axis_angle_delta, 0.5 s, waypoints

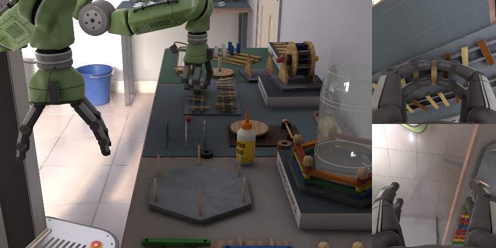R 462 -417 129, 0 0 -100, 89 45 0, 126, tips 18 -74 147, 18 74 147, -18 74 147, -18 -74 147. L 474 265 19, 0 0 -100, 10 100 0, 5, tips 19 11 130, 18 -11 130, -18 -11 131, -18 11 131. Base. Camera 951 -1079 503, -33 86 -39, 93 35 -1

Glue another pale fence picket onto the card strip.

right position: 0.0 0.0 0.0; rotation: -0.71 -0.71 0.02 0.1
left position: -4.7 7.4 3.1; rotation: -0.03 0.04 1.00 6.6; gripper: 0.0; thumb: 0.0 -0.3 -0.2; index: 0.0 0.4 -0.2; middle: 0.0 0.6 -0.3; ring: 0.0 -0.5 -0.3
base: 0.0 0.0 0.0
